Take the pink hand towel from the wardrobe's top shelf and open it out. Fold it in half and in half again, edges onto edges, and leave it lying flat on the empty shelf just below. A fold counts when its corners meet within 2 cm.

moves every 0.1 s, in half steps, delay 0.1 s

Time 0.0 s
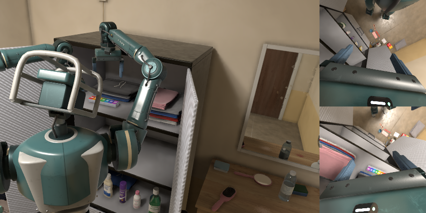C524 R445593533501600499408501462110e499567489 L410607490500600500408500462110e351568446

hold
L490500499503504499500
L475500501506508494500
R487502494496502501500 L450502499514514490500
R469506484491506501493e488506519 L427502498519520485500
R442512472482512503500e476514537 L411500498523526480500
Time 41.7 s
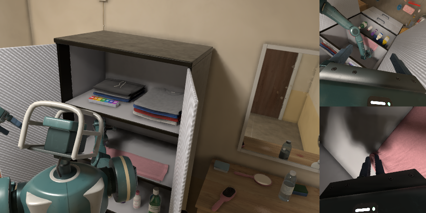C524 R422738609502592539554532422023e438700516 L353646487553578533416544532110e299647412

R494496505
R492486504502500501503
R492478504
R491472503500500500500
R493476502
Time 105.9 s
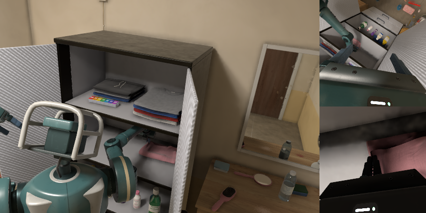C524 R498731619515586548595500470004e453687527 L353646487553578533416544532110e299647412

R525520535509510497500
R520528529508508496510
R511528520505506497505
R501518509503504499513
R494508505
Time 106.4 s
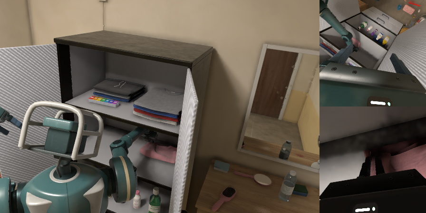C524 R501737625520584551593500464013e460689528 L353646487553578533416544532110e299647412

R492502504500500500524
R493498502
R494492500500500500515
R492474491
R501458484500500500503
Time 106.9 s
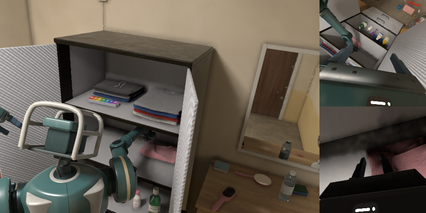C524 R500733624520584551593500464044e458689528 L353646487553578533416544532110e299647412

R535456469497502497500
R572470457494504494500
R599484451490504491500
R608494450491504489500
R609500452491504487500
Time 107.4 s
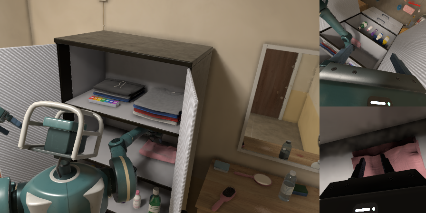C524 R518727614526585546592492462044e459687529 L353646487553578533416544532110e299647412

R606502455491502487500
R598502461491500489500
R586504466493500489500
R562504475494502492500
R543502484497502495500
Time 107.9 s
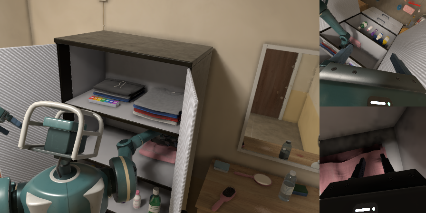C524 R543728604535585539590480462044e470689530 L353646487553578533416544532110e299647412

R519500493499500497500
hold
R500500500
hold
R500502500
R506514502502500507500
R510528503504500516500
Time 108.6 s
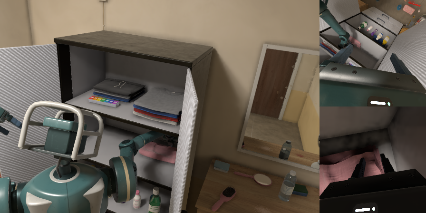C524 R544728604535585539590480462044e472689530 L353646487553578533416544532110e299647412

R514536502504500520500
R512538502504500520500
R506532502
R502524501501500504492
R495512503500500500500
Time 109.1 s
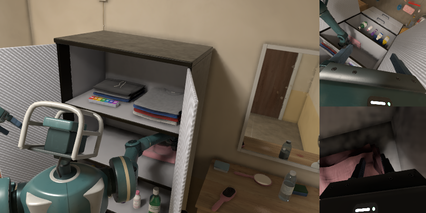C524 R547737604523588541592493462044e479690530 L353646487553578533416544532110e299647412

R493504502499500497485
R491502503
R493502502497500495494
R492502504497500495500
R492502504497500495494
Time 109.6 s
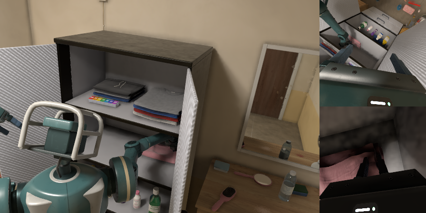C524 R545738605526588540592490462023e477690530 L353646487553578533416544532110e299647412

R492502504497500495500
R492502504496500492493
R492502504497500491500
R493502502497500491497
R493502502
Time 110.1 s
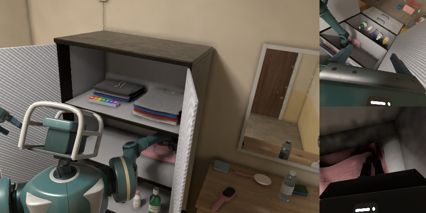C524 R543738606532587538591483462007e475692530 L353646487553578533416544532110e299647412

R492504504498500499497
hold
R497504501500500500503
hold
hold
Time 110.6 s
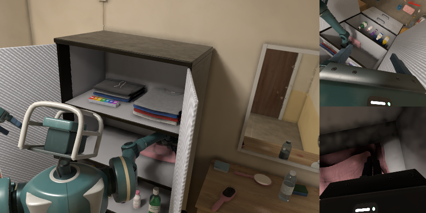C524 R543738606533586538591482462006e474692530 L353646487553578533416544532110e299647412

R500504500499500502495
hold
hold
hold
hold
R499496502500500500500
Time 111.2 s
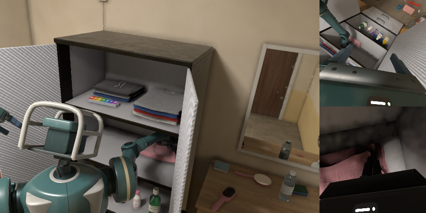C524 R543738606533587538591482462004e474692530 L353646487553578533416544532110e299647412

R501484504503500499500
R500476506504500499500
R500474506504498499500
R501480504503498499500
R501490503503500499500
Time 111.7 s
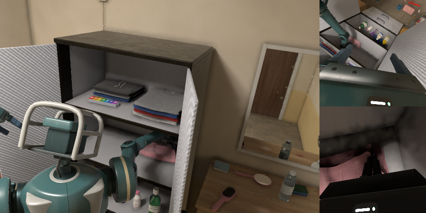C524 R543733607533585540591482462004e473690530 L353646487553578533416544532110e299647412

R502498501
hold
hold
hold
R511504491
R522510484503500499500
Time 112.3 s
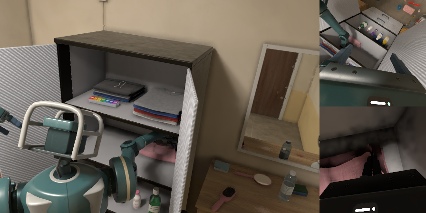C524 R543733607533585541591482462004e473690530 L353646487553578533416544532110e299647412

R521518486
R511522491502500501513
R508514496
R508504496501500503521
R508500496501500504500
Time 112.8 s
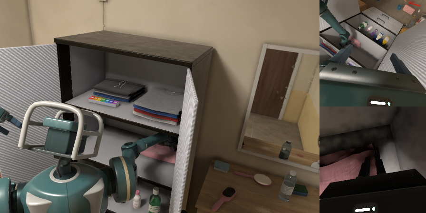C524 R547737604533584542591484462026e474692530 L353646487553578533416544532110e299647412

R508496496501500504512
R502482494499500502500
R497466491499500497504
R493460489497500497500
R494466492495500496500
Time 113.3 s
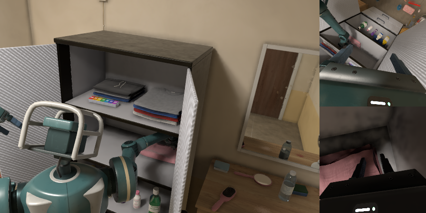C524 R547731602532585542591484462042e473689530 L353646487553578533416544532110e299647412

R497480495
hold
hold
hold
R503512509500502506497
R509524518501502511494
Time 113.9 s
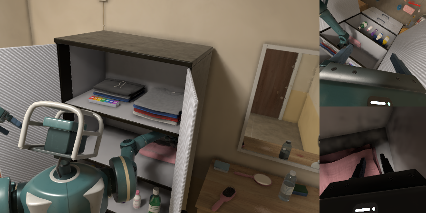C524 R547728602533585540591483462042e474688531 L353646487553578533416544532110e299647412

R511532518502500513500
R510534516502500513500
R505528510
R501522504499500502493
R495512503499500497500
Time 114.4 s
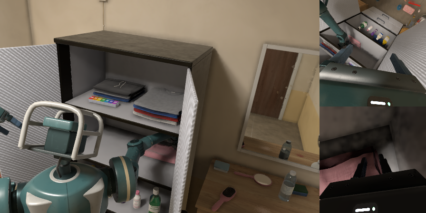C524 R549736606525588540592491461032e482689530 L353646487553578533416544532110e299647412

R495504503496500492494
R492500504495500488500
R492500504496500486494
R492500504494500486500
R495500503492500485494
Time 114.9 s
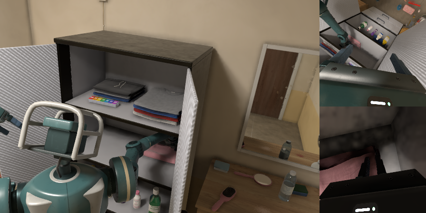C524 R547737606533587538591482462017e479691530 L353646487553578533416544532110e299647412

R493502502493500487500
R493502502497500491496
R493502502
R495502503499500502495
R495502503502500507500
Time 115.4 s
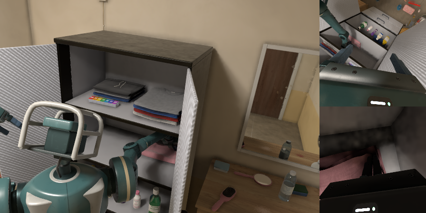C524 R546737607540585534589473462003e477692530 L353646487553578533416544532110e299647412

R497502501505500510500
R499502502504500508500
R499500502
R499490502503500503500
R501480503505498504500
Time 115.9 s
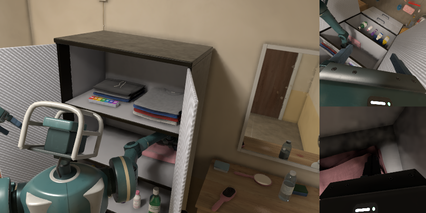C524 R545737608535586537590480462003e477691530 L353646487553578533416544532110e299647412

R501478503506498502500
R501482503506500502500
R499490504
hold
hold
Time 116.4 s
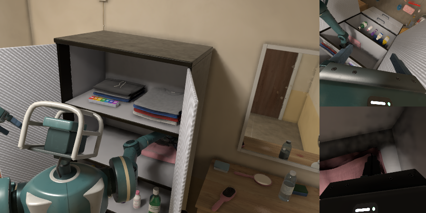C524 R545733608533585540591483462003e477689530 L353646487553578533416544532110e299647412

hold
R511500497501498498500
R524500497501498496500
R529502503503498497500
R522504509503500497500
R517506514501500496500
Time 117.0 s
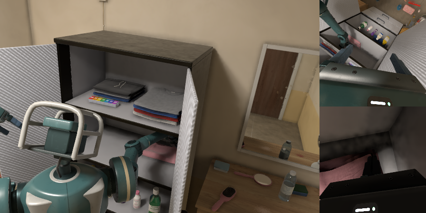C524 R550733609535584542591481462003e480689530 L353646487553578533416544532110e299647412

R514506515501500496500
R508504509
R503502503
hold
hold
R500508500500500500510
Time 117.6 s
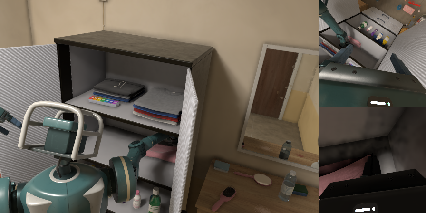C524 R552734611536583542590480462003e484689530 L353646487553578533416544532110e299647412

R501514498500500500514
R505512497501500503500
R508504496503500503514
R506498495501500503500
R502492494501500504512
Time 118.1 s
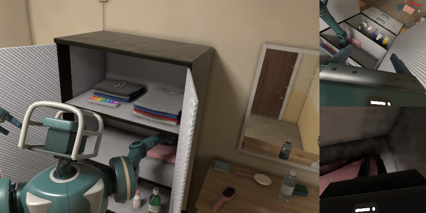C524 R553736610535583543591481462029e484690530 L353646487553578533416544532110e299647412

R495478490499500502500
R486464485498500499505e472494504
R481462486496500499500e470496501
R485470487496500499500
R492484493
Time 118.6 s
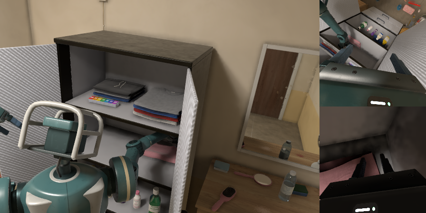C524 R551729607535584542591481462042e479688531 L353646487553578533416544532110e299647412

hold
hold
hold
R482498505501500503500
R459498510503500505503
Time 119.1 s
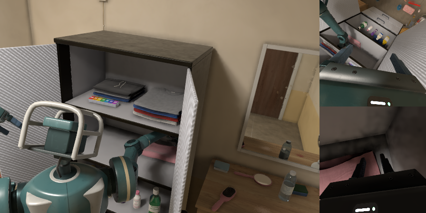C524 R549728607534584542591482462042e477688531 L353646487553578533416544532110e299647412

R430496518504500508500
R407496522505500510500
R391494527505500510500
R386496530505500510500
R386498532505500512500
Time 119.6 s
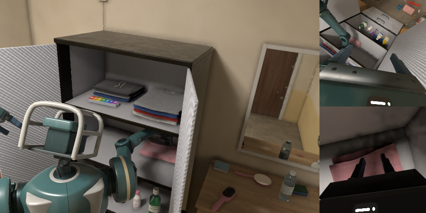C524 R524727613527585545592491462045e463687529 L353646487553578533416544532110e299647412

R387498532505500512500
R396500531503500509500
R408500528502500507500
R431502521500500506500
R459502512
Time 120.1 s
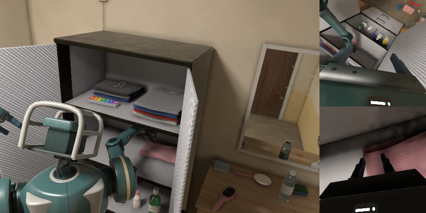C524 R498727620521586547592499461045e453685527 L353646487553578533416544532110e299647412

R481502507
R493500502
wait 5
R502500501
hold
hold
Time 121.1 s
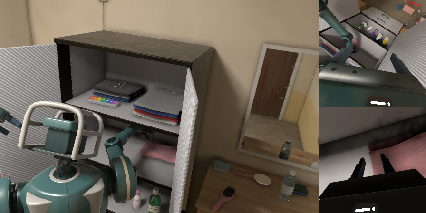C524 R497727621520586547592500461045e453685527 L353646487553578533416544532110e299647412

hold
R501516503499500504497
R500532506496500507494
R501546509495500509500
R500546508496498507500
R501536504
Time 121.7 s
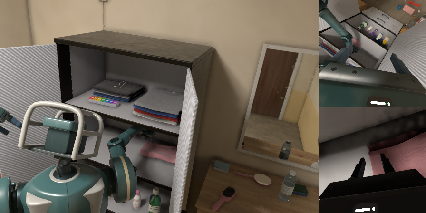C524 R497734622516588545592503461045e459687528 L353646487553578533416544532110e299647412

R499526502499500502490
R503514499
R505506497500500500493
R508502496500500500500
R506502495499500502493
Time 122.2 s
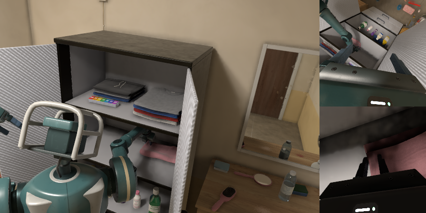C524 R498738622515588545592504462025e460688528 L353646487553578533416544532110e299647412

R508502496
R507502498500500500493
R509502497
R508502496500500500494
R509502497500500500494
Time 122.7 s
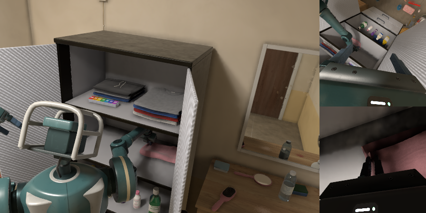C524 R500738621515588545592504461006e460688528 L353646487553578533416544532110e299647412

R507504498
hold
R502498501
R501480503501500496490
R501462504504500493500
